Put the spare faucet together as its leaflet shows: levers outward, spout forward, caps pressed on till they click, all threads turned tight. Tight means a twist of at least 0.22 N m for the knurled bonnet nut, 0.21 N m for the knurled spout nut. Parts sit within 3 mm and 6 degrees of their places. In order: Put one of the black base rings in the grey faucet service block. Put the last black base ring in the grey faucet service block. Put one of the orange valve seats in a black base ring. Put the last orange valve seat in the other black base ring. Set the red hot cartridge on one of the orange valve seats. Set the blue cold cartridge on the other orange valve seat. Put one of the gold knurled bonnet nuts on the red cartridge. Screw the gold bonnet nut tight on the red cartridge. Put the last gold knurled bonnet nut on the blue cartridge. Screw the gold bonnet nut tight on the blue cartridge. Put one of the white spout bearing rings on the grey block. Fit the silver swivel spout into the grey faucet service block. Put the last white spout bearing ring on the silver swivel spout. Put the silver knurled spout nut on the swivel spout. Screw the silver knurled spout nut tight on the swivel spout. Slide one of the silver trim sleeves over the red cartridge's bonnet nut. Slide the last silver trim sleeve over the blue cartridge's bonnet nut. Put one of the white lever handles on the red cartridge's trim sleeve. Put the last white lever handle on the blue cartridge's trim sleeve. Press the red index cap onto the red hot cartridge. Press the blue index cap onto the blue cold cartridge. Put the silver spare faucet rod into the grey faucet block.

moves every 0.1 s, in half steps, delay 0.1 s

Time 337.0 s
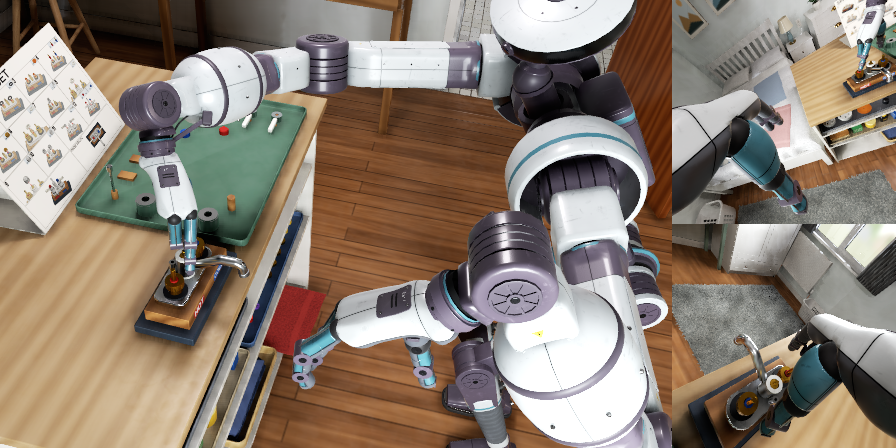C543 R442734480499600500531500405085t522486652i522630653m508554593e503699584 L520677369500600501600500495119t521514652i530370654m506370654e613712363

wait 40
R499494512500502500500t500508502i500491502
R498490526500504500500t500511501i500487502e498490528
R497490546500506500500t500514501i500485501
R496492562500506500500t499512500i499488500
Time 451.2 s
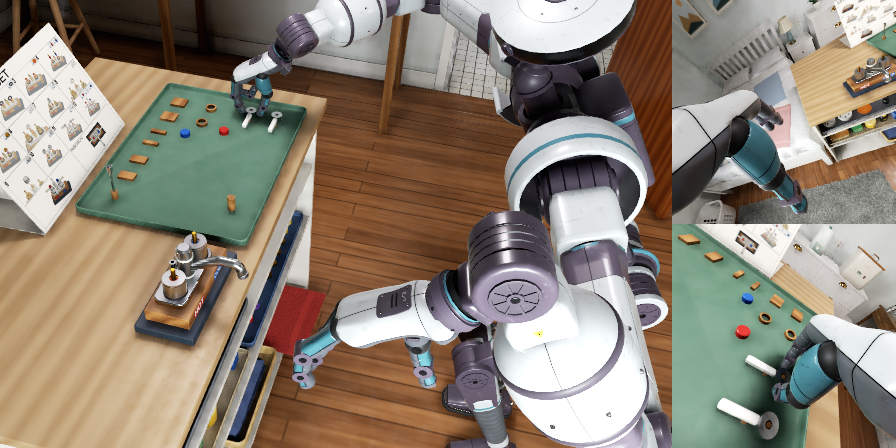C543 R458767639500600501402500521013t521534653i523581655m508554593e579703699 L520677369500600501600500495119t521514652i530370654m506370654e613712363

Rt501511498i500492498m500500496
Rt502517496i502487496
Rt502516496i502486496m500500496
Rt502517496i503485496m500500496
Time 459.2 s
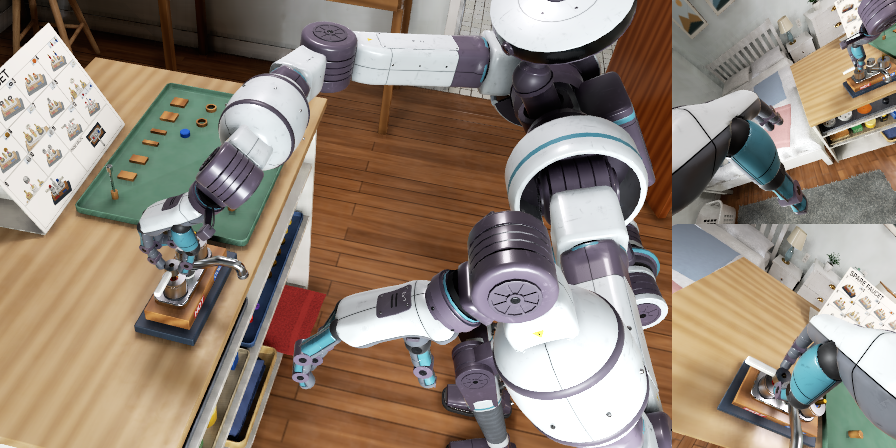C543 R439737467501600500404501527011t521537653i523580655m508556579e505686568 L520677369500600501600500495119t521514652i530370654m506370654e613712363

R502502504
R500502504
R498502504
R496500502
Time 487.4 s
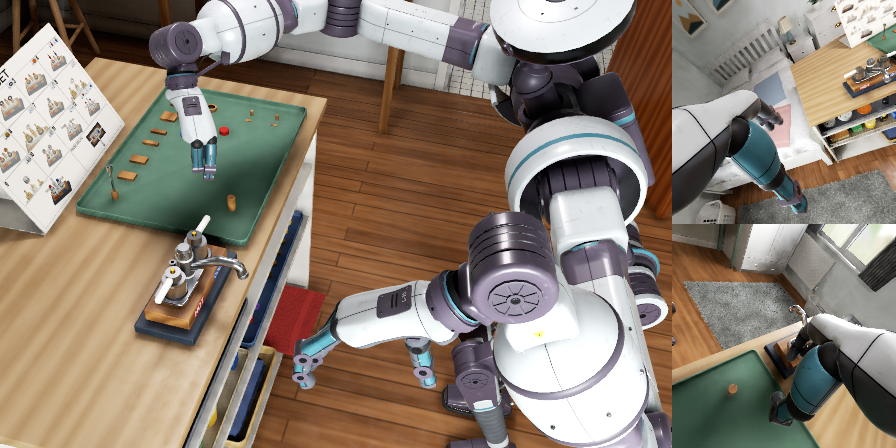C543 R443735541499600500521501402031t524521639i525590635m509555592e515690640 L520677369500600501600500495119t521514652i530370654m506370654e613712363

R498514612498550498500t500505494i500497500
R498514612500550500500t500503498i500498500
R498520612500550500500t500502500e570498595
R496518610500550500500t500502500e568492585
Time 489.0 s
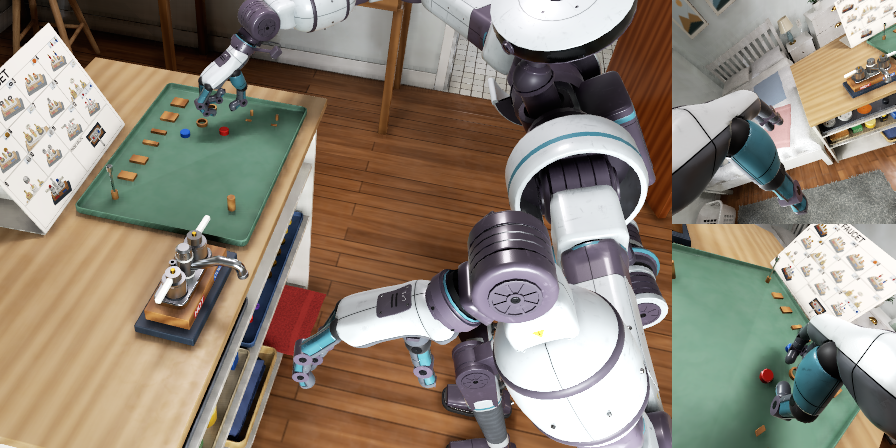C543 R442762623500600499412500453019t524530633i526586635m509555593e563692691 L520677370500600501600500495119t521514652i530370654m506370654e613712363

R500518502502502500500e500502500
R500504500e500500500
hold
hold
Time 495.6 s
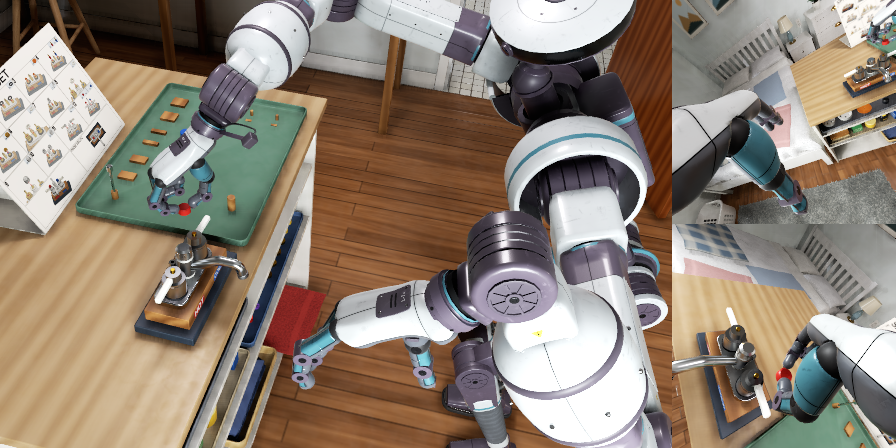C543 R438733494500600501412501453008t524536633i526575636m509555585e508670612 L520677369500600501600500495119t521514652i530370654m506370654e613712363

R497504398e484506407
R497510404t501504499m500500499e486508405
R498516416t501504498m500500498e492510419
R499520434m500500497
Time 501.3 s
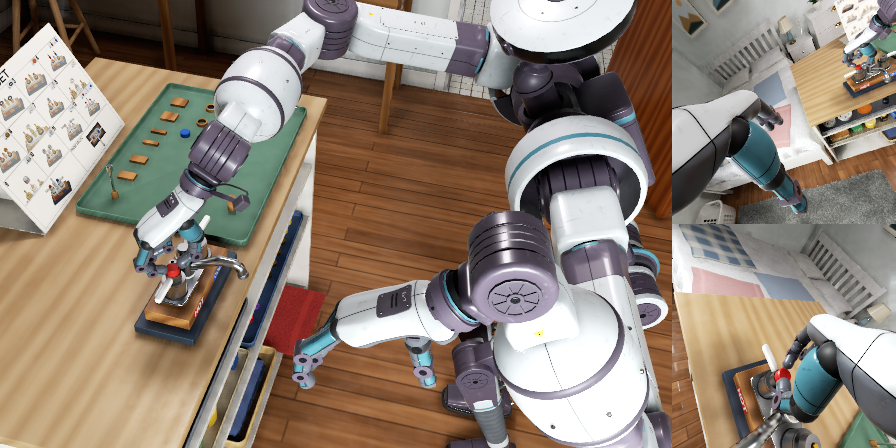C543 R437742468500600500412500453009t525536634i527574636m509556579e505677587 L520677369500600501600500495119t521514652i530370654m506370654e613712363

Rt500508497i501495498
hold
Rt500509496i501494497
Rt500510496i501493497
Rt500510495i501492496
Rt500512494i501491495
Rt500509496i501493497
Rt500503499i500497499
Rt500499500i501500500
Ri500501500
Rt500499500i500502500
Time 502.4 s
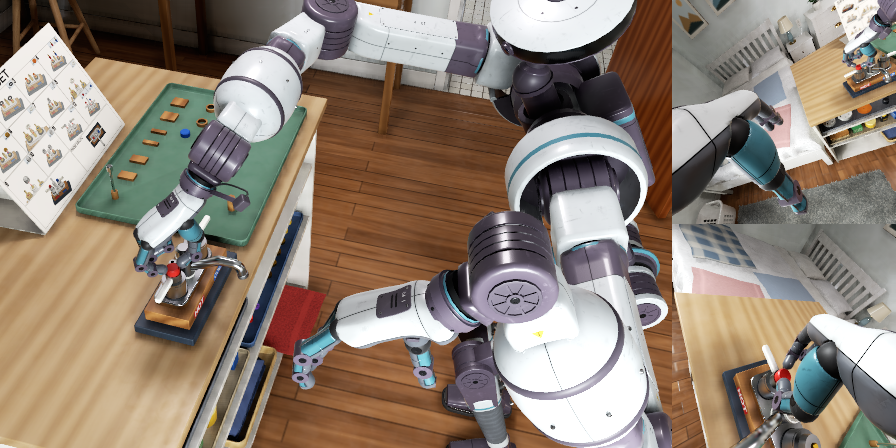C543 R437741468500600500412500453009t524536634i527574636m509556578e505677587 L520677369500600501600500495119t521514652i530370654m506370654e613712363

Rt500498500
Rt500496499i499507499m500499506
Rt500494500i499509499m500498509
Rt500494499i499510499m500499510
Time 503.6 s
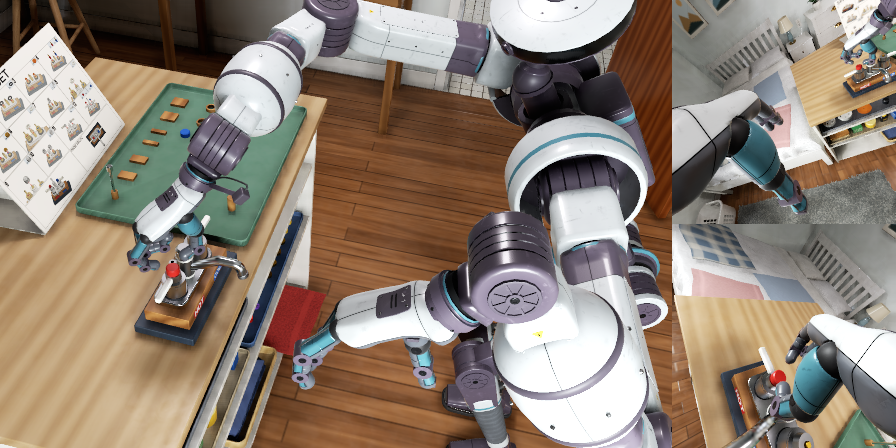C543 R437736470500600500412500453020t524530633i525586635m509554592e505675589 L520677369500600501600500495119t521514652i530370654m506370654e613712363

R489470573e506478561
R490476590500500498500e509488579
R487482599e510496585
R485488603e514498587
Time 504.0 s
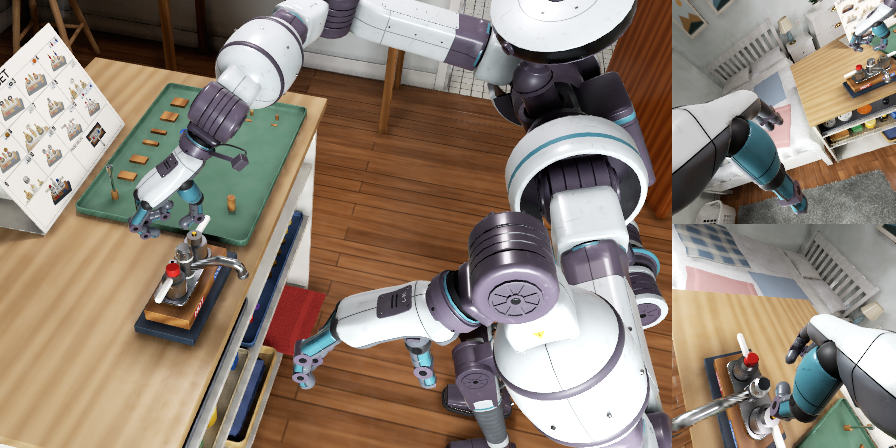C543 R435731488500600500412500453020t524530633i525586635m509554592e507672605 L520677369500600501600500495119t521514652i530370654m506370654e613712363

R485492603e516500583
R485494603e520500584
R487498603e522504582
R485498605e525508580
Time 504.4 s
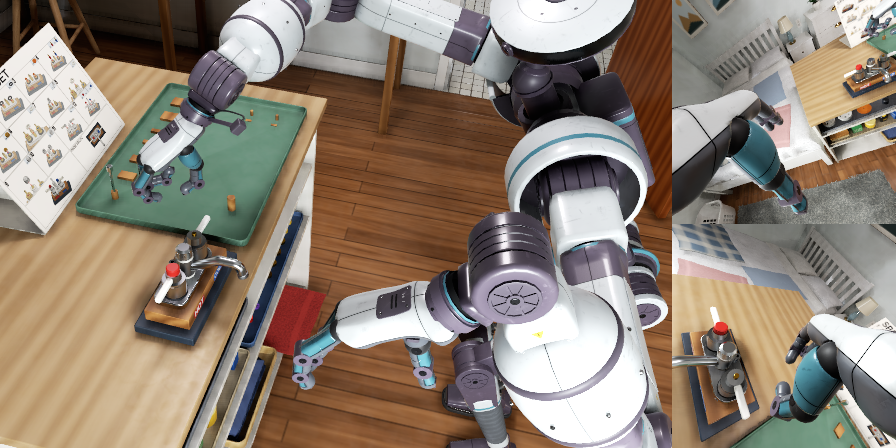C543 R432729510499600500412500453020t524530633i525586635m509554592e511672624 L520677369500600501600500495119t521514652i530370654m506370654e613712363

R487504605e525508574
R485506605e527512572
R485504603e529508568
R487510603
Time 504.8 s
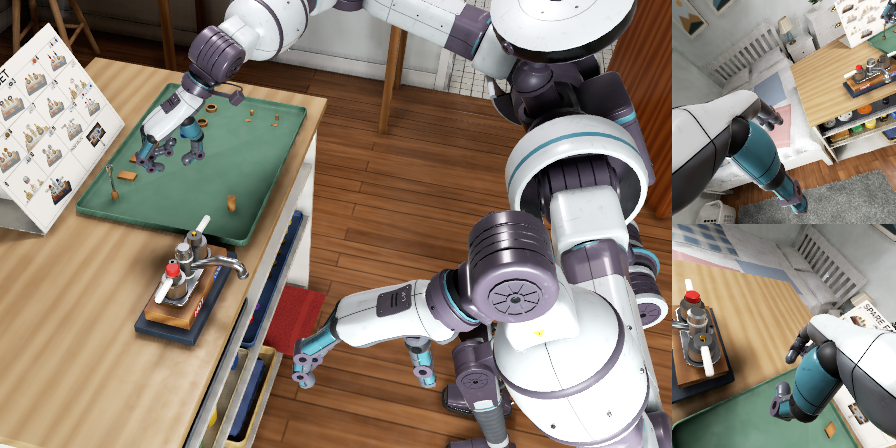C543 R429731533500600500412500453020t524530633i525586635m509554592e518674640 L520678369500600501600500495119t521514652i530370654m506370654e613712363

R485506603
R485510603e532516560
R485512603e534512556
R487516601e534514554
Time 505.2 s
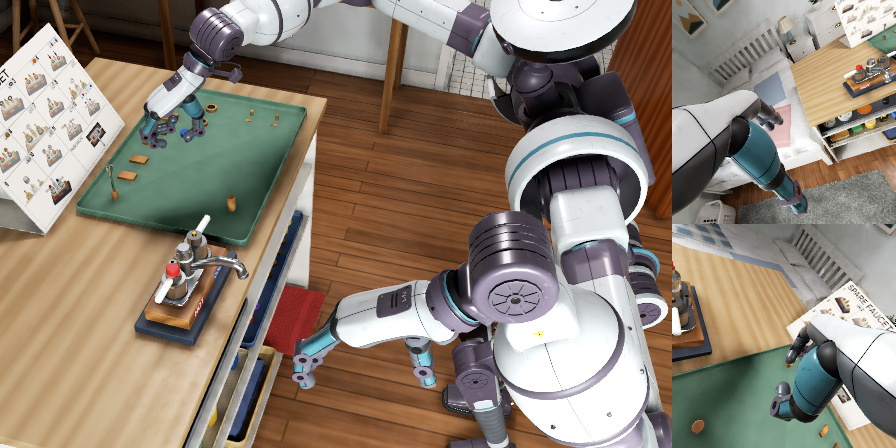C543 R426732555500600500412500453020t524530633i525586635m509554592e525677654 L520677370500600501600500495119t521514652i530370654m506370654e613711363

R487522603e533520550
R485516601e535516548
R485522601e533520544
R487526601e533522542
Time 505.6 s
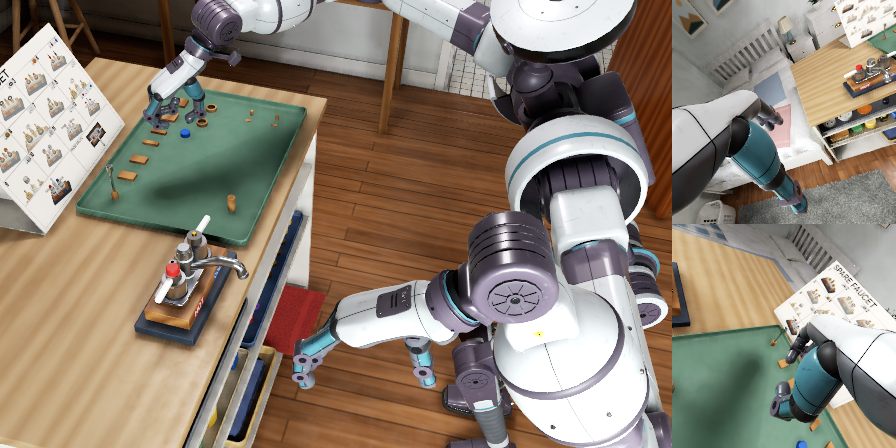C543 R423737578500600500412500453020t524530633i525586635m509554592e532682665 L520677369500600501600500495119t521514652i530370654m506370654e613712363

R487530599e528524536
R485532599e526520532
R487538595
R488542593
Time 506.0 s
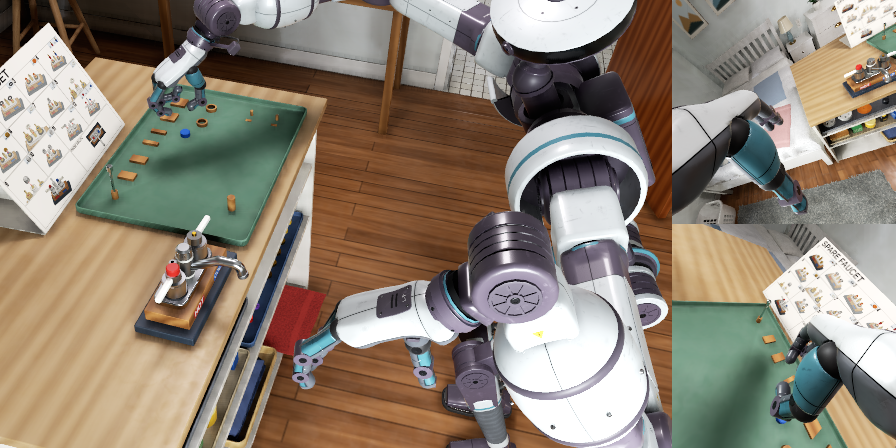C543 R420744599500600500412500453020t524530633i525586635m509554592e539687672 L520677369500600501600500495119t521514652i530370654m506370654e613712363

R488552587
R489560577
R492560560e509522511
R495558538
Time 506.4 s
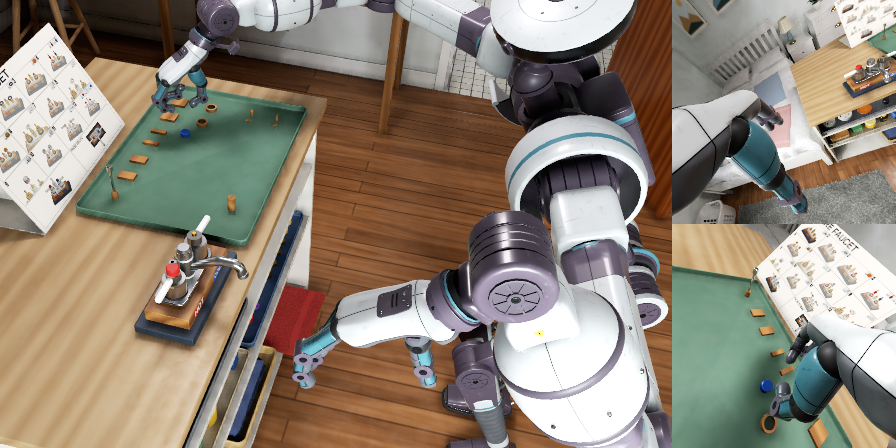C543 R418756616500600500412500453020t524530633i525586635m509554592e543693676 L520677370500600501600500495119t521514652i530370654m506370654e613712363

R499546518
R500536506
R500518502
hold
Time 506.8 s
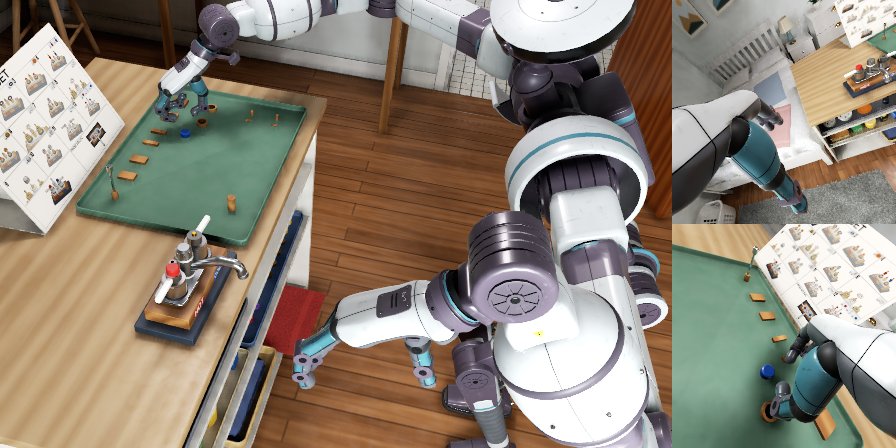C543 R418764618500600500412500453020t524530633i525586635m509554592e543697676 L520677369500600501600500495119t521514652i530370654m506370654e613712363

hold
hold
R500506494
R499514486
R500520476
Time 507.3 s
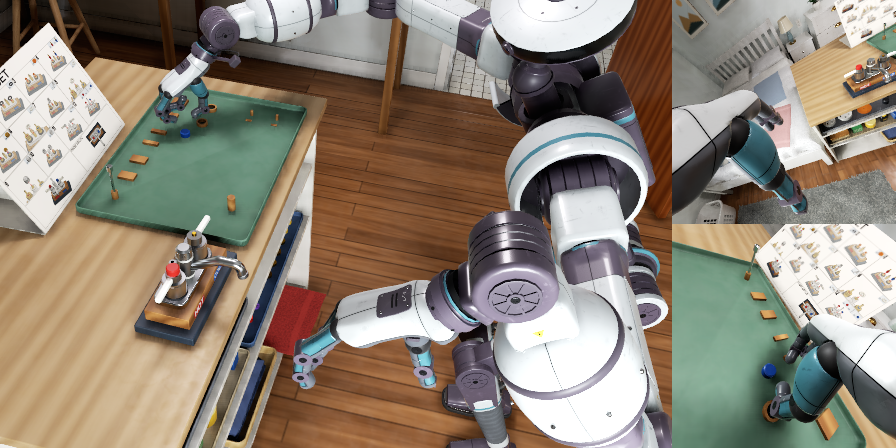C543 R418765617500600500412500453020t524530633i525586635m509554592e542697676 L520677369500600501600500495119t521514652i530370654m506370654e613712363

R502522470
R502522478
R501518490
R500514498
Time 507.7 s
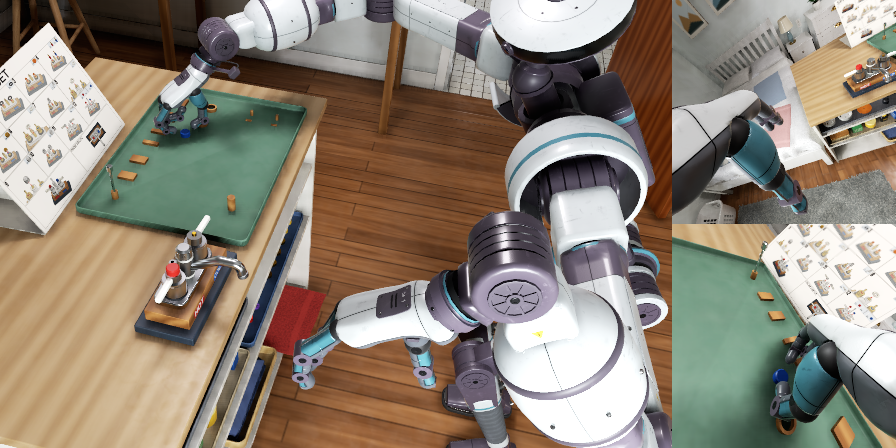C543 R418769612500600501412500453020t524530633i525586635m509554592e541699675 L520677369500600501600500495119t521514652i530370654m506370654e613712363

R500510500
hold
R500500500
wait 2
Rt500503500i500497500
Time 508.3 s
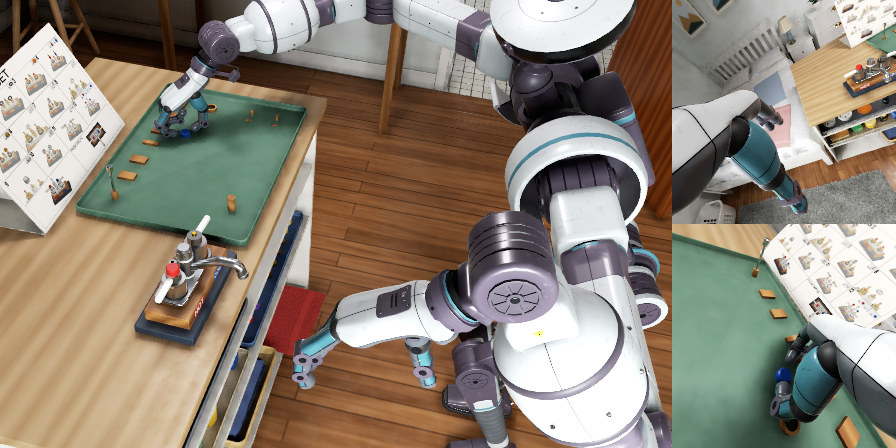C543 R418771612500600500412500453020t524530633i525586635m509554592e541700675 L520677369500600501600500495119t521514652i530370654m506370654e613712363

Rt500505500i501495500
hold
Ri501495500
Ri500495500
Rt500501500i500495500
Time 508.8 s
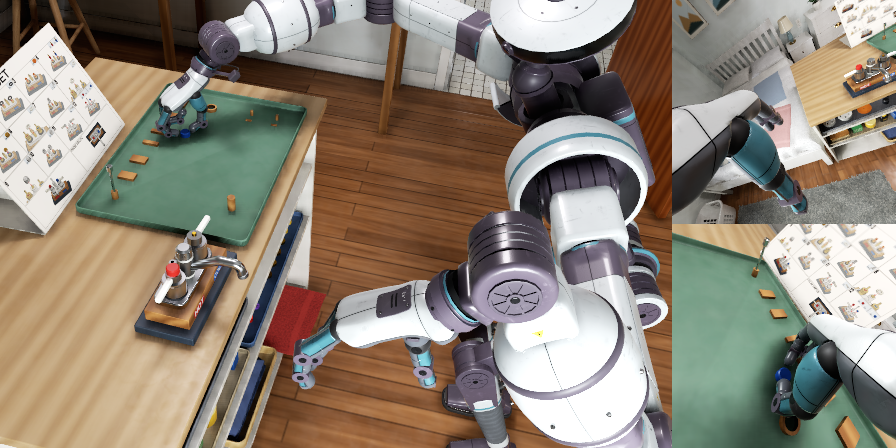C543 R418771612500600500412500453012t524535633i526580635m509554592e541700675 L520677369500600501600500495119t521514652i530370654m506370654e613712363

Rt500502500i500495500
Rt500503500i501495500
Rt500504500i501495500
Rt500500499i500499499
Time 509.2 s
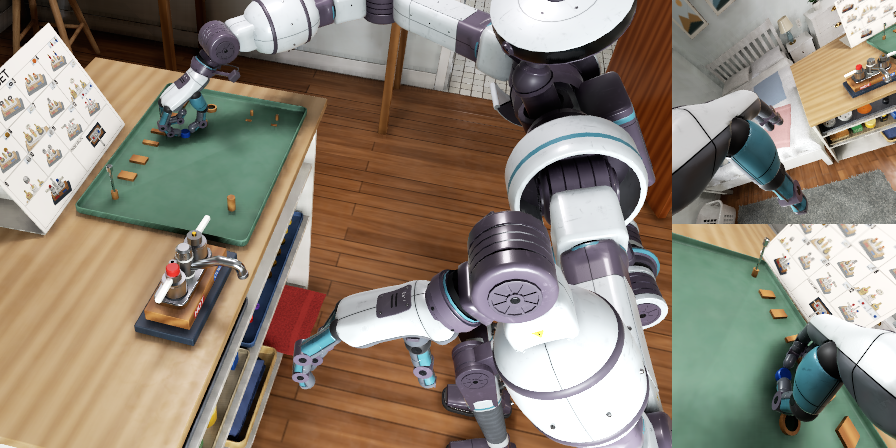C543 R418771612500600500412500453008t524536634i527575636m509554592e541700675 L520677369500600501600500495119t521514652i530370654m506370654e613712363

Rt500502498i500498498m500500499
Rt500503498i500497498m500499496
Rt501504499i501496499
Rm500500496
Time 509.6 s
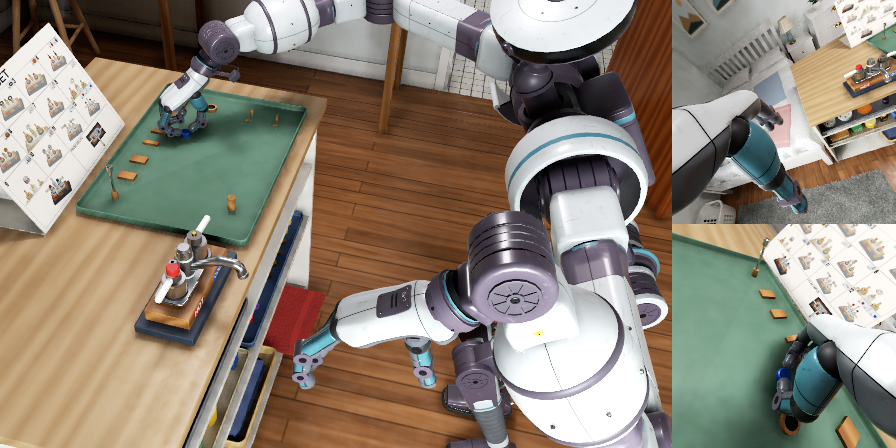C543 R418771612500600500412500453008t524536633i527575635m509554590e541700675 L520677369500600501600500495119t521514652i530370654m506370654e613712363

Rm500500496
R500502500m500500496
Rm500500496
hold
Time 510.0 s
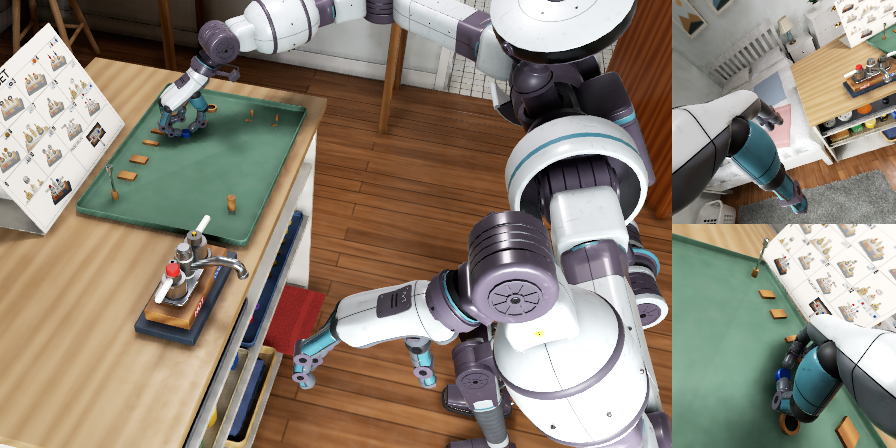C543 R418771612500600500412500453007t524536634i527575636m509553585e541700675 L520677369500600501600500495119t521514652i530370654m506370654e613712363

Rm500501497
hold
hold
R500490500e498486500
R500478498m500501499e498482500
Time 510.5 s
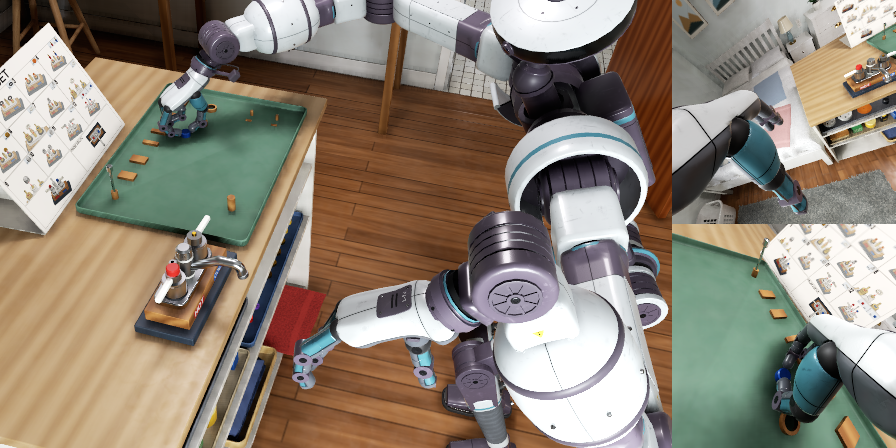C543 R418770612500600500412500453008t524536634i527575636m509554582e541699675 L520677369500600501600500495119t521514652i530370654m506370654e613712363

R503458490
R506446478
R509440455
R515442431
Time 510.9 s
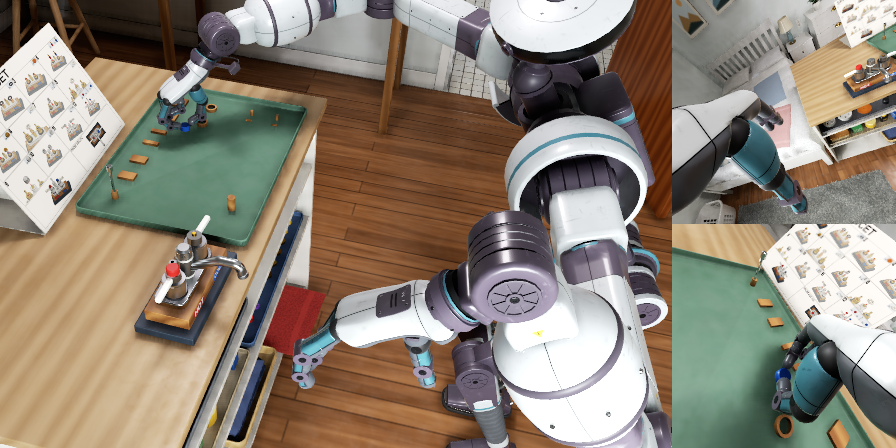C543 R419761609500600500412500453008t524536634i527574636m509555581e541695674 L520677370500600501600500495119t521514652i530370654m506370654e613712363

R518448413502500498500e479466479
R521458405e474466472
R521464399e474470470
R521470401e472478468
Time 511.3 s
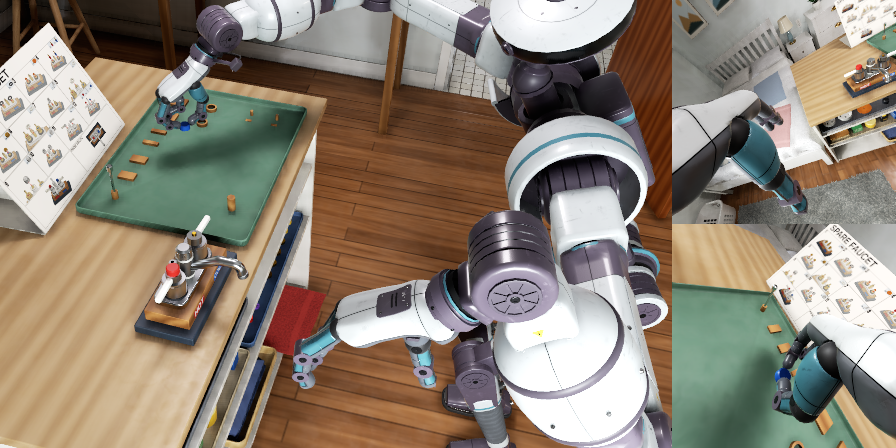C543 R423751590501600501412501453008t524536634i527574636m509555581e536688669 L520677369500600501600500495119t521514652i530370654m506370654e613712363

R521472399e470476464
R523476397
R521474395
R523482397e467482454
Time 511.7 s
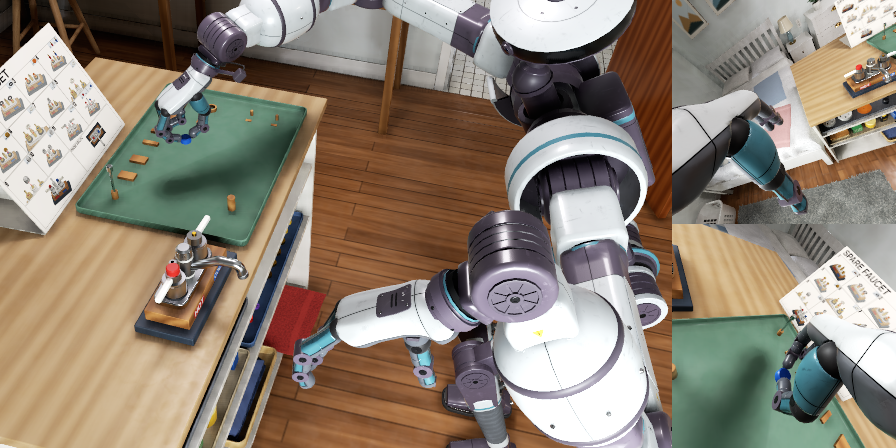C543 R427745568501600501412501453008t525536634i527574636m509555581e529684661 L520677370500600501600500495119t521514652i530370654m506370654e613712363

R523482397e467482452
R523484395e466480446
R523490397e466484444
R521480395e466480438
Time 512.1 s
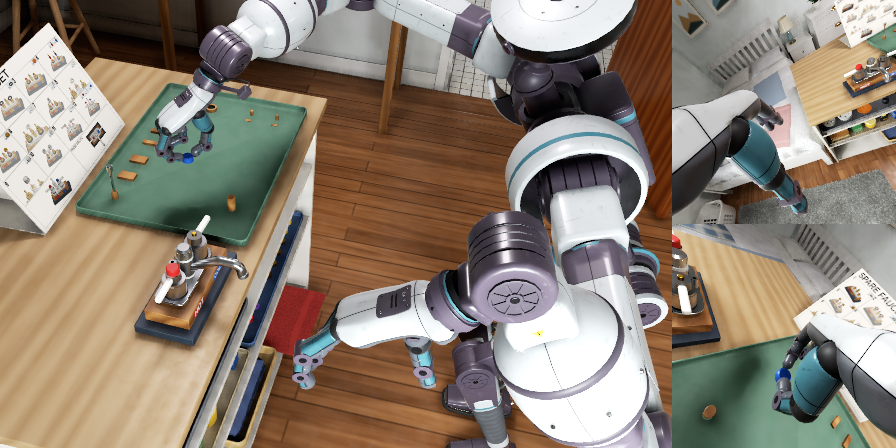C543 R432741546501600501412501453008t525536634i527574636m509555581e521679649 L520677369500600501600500495119t521514652i530370654m506370654e613711363

R525490397e464490435
R523486395498500502500e468486434
R523490395e469488430
R523492395e469490424
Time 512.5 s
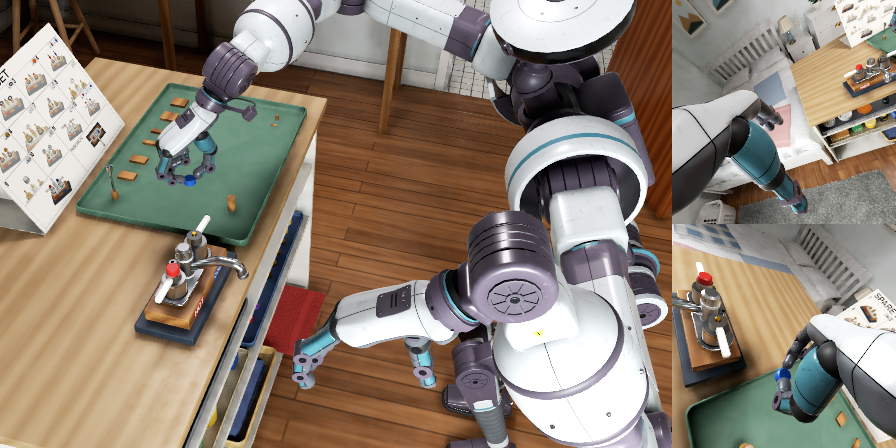C543 R437739523501600501412501453008t525536634i527574636m509555581e514677635 L520677369500600501600500495119t521514652i530370654m506370654e613712363

R521492397e473488424
R521496403
R518496413
R517502429
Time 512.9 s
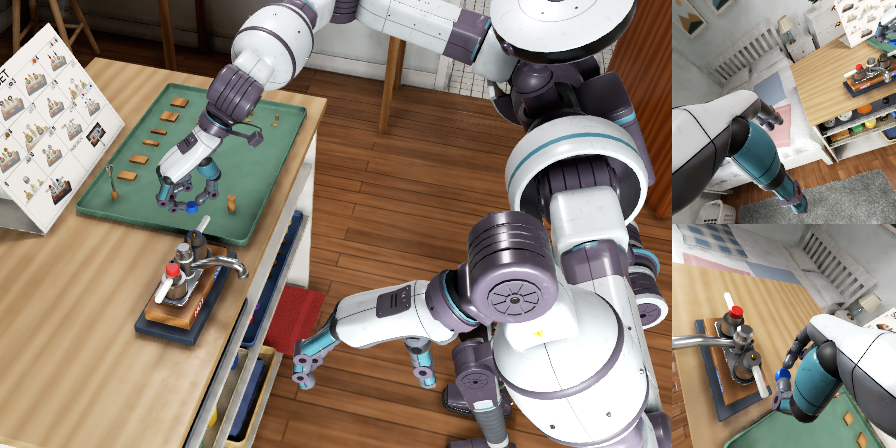C543 R442737502501600500412501453008t525536634i527574636m509555581e509675619 L520677369500600501600500495119t521514652i530370654m506370654e613712363

R511510455e491498461
R506514476
R503510492
R500506500
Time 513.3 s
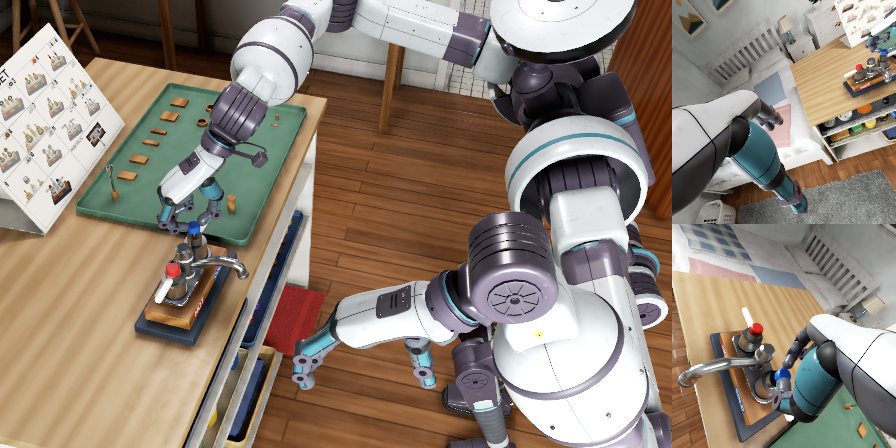C543 R444739493500600500412501453008t525536634i527574636m509555581e508675613 L520677369500600501600500495119t521514652i530370654m506370654e613712363

hold
hold
R500500500500502500500
R498500500
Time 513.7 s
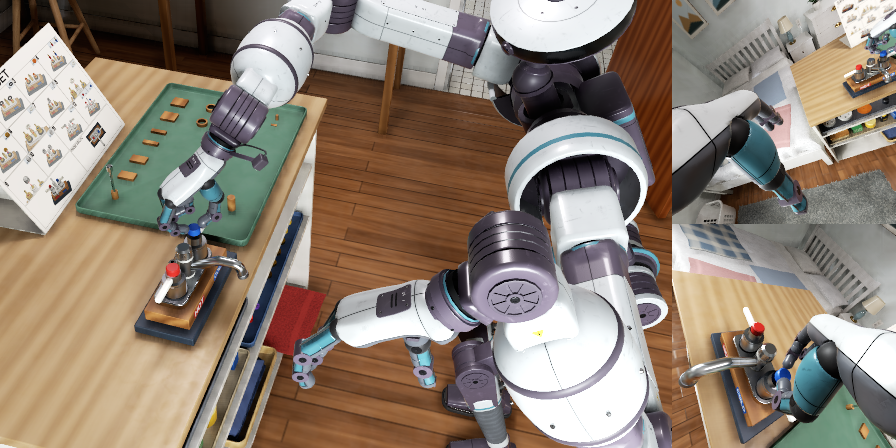C543 R444739493500600500412500453008t525536634i527574636m509555581e508676613 L520677369500600501600500495119t521514652i530370654m506370654e613712363

R496502500
hold
R500504500
hold
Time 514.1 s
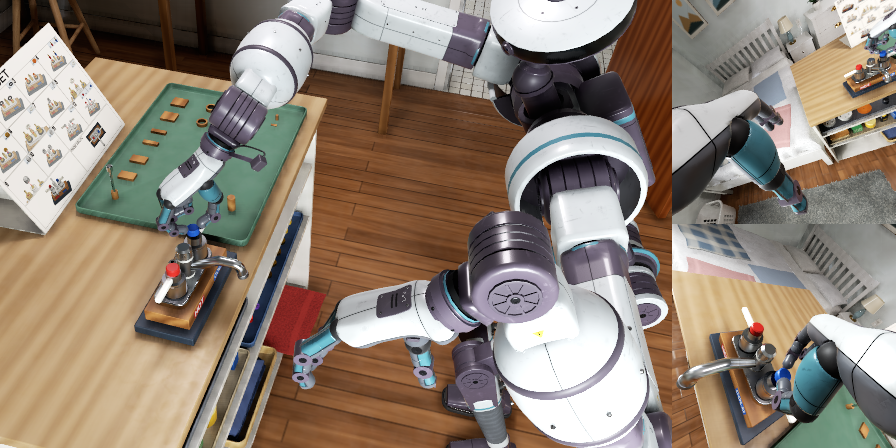C543 R443740493500600500411500454008t525536634i527574636m509555581e507676613 L520677369500600501600500495119t521514652i530370654m506370654e613712363

R500504500
hold
R500500500
hold
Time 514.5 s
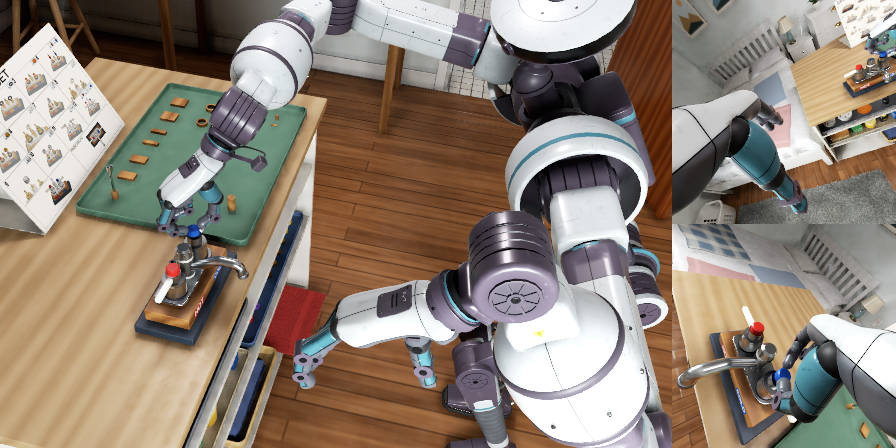C543 R443740493500600500411500454008t525536634i527574636m509555581e507676613 L520677369500600501600500495119t521514652i530370654m506370654e613712363

hold
hold
hold
hold
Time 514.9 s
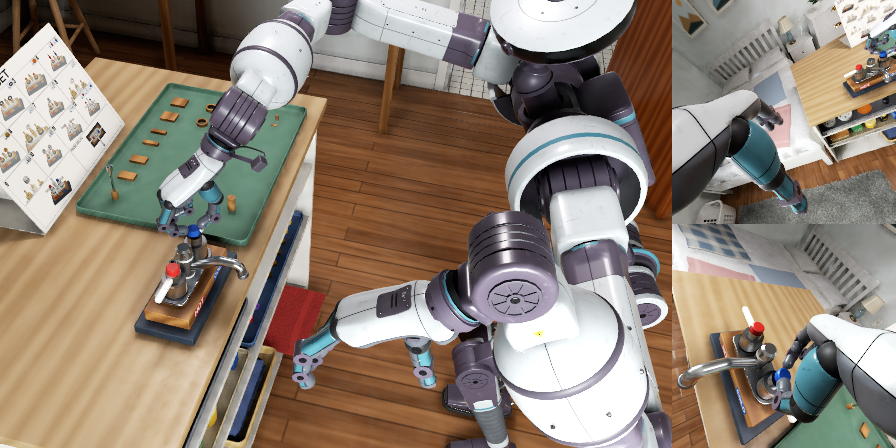C543 R443740493500600500411500454008t525536634i527574636m509555581e507676613 L520677369500600501600500495119t521514652i530370654m506370654e613712363

hold
R498500500
R496502502500498500500
R496502500
R498502498
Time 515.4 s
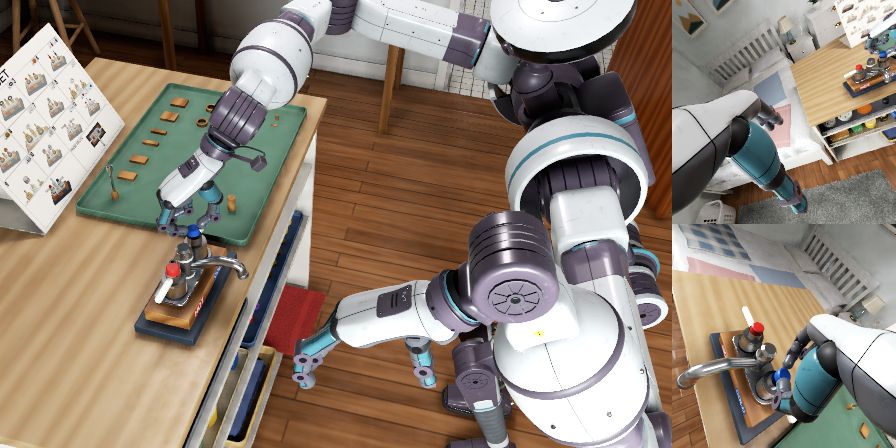C543 R443740493500600500412500453008t525536634i527574636m509555581e507676613 L520677369500600501600500495119t521514652i530370654m506370654e613712363

hold
R500502496
R502502496
R504502498
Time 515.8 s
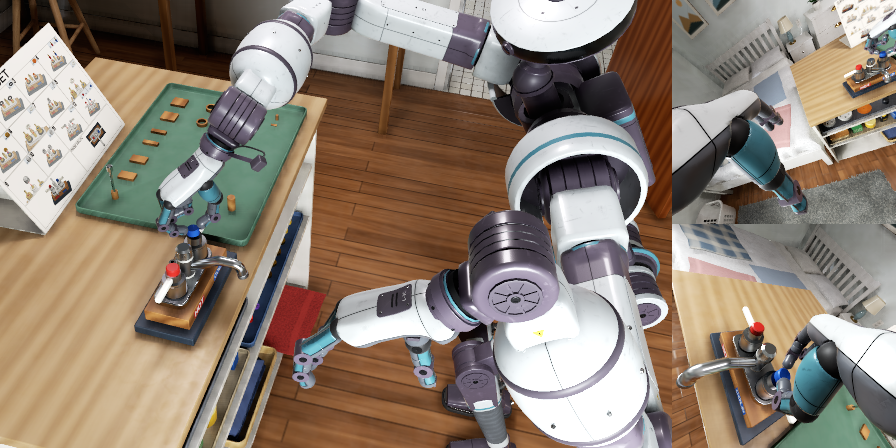C543 R443740493500600500412500453008t524536634i527574636m509555581e507676613 L520677370500600501600500495119t521514652i530370654m506370654e613712363

hold
R502500504
R500500504
R498500504
